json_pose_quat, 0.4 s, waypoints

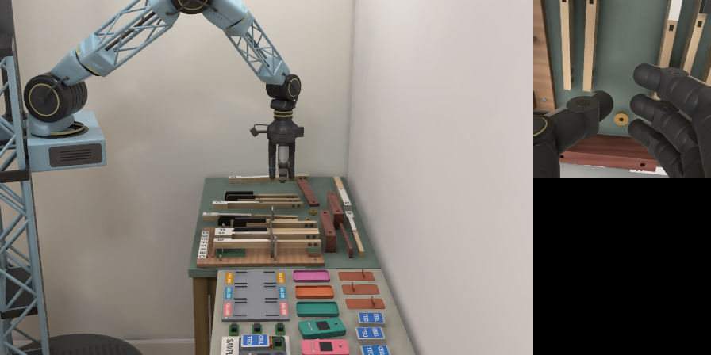R 719 -62 138, -2 -6 -100, 28 96 -6, 15, tips 0 -21 176, 30 18 178, 0 18 178, -30 18 178. Camera 5 -2009 833, 30 90 -32, 95 -32 0
{"arm": {"position": [0.719, -0.062, 0.138], "rotation": [0.007, -0.144, -0.989, 0.031], "gripper": 0.015, "thumb": [0.000, -0.021, 0.176], "index": [0.030, 0.018, 0.178], "middle": [0.000, 0.018, 0.178], "ring": [-0.030, 0.018, 0.178]}}

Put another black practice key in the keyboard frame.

{"arm": {"position": [0.739, 0.053, 0.098], "rotation": [0.009, -0.149, -0.987, 0.060], "thumb": [0.000, -0.020, 0.176], "index": [0.030, 0.018, 0.177], "middle": [0.000, 0.017, 0.177]}}
